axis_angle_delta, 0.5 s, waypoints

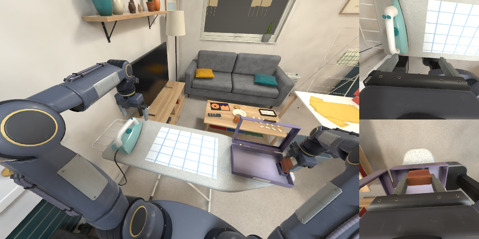R 479 -448 960, 0 0 -100, -100 -1 0, 59. L 419 349 1158, 0 0 -100, 0 -100 0, 110. Base. Camera 52 21 1553, 70 19 -69, 26 -96 0

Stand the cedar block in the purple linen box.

right position: 0.0 0.1 -1.1; gripper: 4.9
left position: 0.1 0.1 0.0
base: 0.0 0.1 0.0
